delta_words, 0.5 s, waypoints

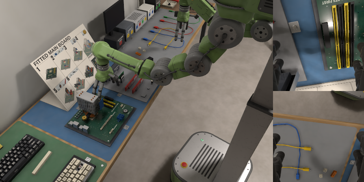R 264 771 1322, 0 100 0, -32 0 -95, 126, tips 18 -74 147, 18 74 147, -18 74 147, -18 -74 147. L -175 878 933, 0 100 0, -63 0 -77, 126, tips 19 74 147, 18 -74 147, -18 -74 146, -18 74 147. Base. Camera 930, -1 69 72, 100 2 0

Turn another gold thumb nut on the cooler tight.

R right 0 L left 20 down 3 near 5 tipaway 0t500500499i500499500m500500500 B500500500
